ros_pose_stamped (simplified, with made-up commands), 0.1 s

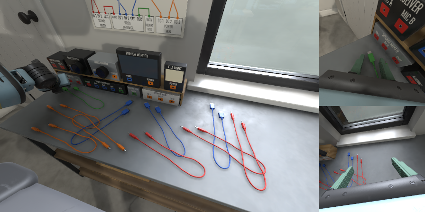R 505 -343 264, 69 11 -71, 15 -99 -1, 110. L 588 651 32, 50 50 -71, 71 -70 0, 43. Base. Head 17 46. Camera 230 24 432, 67 21 -72, 29 -96 0
right_pose: {position: {x: 0.5050, y: -0.3433, z: 0.2637}, orientation: {x: -0.922, y: -0.068, z: -0.379, w: 0.033}}
right_gripper: {position: 0.1100}
left_pose: {position: {x: 0.5881, y: 0.6512, z: 0.0318}, orientation: {x: -0.852, y: -0.357, z: -0.354, w: 0.147}}
left_gripper: {position: 0.0427}
base: {forward: 0.0000, left: 0.0000, turn_left: 0.000}
head: {pan: 0.299, tilt: 0.799}

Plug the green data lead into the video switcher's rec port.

left_pose: {position: {x: 0.5882, y: 0.6512, z: 0.0268}, orientation: {x: -0.852, y: -0.357, z: -0.354, w: 0.147}}
base: {forward: -0.0001, left: 0.0001, turn_left: 0.000}
